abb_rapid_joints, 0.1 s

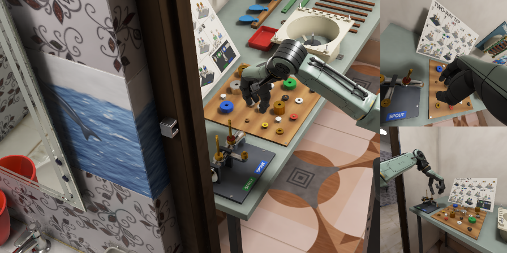R joints -74 -2 123 -21 -90 31, 255 416 151, 0 0 -100, 79 62 0, 29, tips 19 32 149, 31 80 150, 8 80 150, -13 48 80. Torso joints 789. Camera -1084 283 1347, 71 18 -68, 15 -98 -10
MoveAbsJ [-74.3,-1.9,123.0,-20.7,-89.7,30.6], vmax, fine, tool0;
g_MoveTo 29.4;
Set_thumb [19.3,31.7,148.7];
Set_index [30.7,80.3,149.7];
Set_middle [8.0,80.1,149.6];
Set_ring [-13.2,48.4,80.1];
Set_torso [788.7];

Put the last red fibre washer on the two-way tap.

MoveAbsJ [-73.5,-3.2,121.7,-24.9,-89.9,37.4], vmax, fine, tool0;
g_MoveTo 29.8;
Set_thumb [19.3,31.8,148.7];
Set_middle [8.1,79.8,150.1];
Set_ring [-13.2,48.4,80.2];
